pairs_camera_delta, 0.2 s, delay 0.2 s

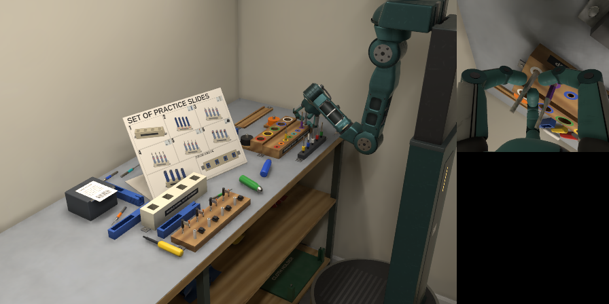R 327 -131 2116, -17 56 81, -63 58 -52, 20, tips 0 -18 136, 15 9 136, -16 9 136. Base. Camera 922, -2 -89 -46

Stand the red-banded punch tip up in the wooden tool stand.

position x=+0 y=-5 z=-3 grip=+2 thumb thumb_x=+0 thumb_y=-1 thumb_z=+0 index index_x=+2 index_y=+1 index_z=+0 middle middle_x=-1 middle_y=+1 middle_z=+0 | base forward=+0 left=+0 turn_left=+0.0
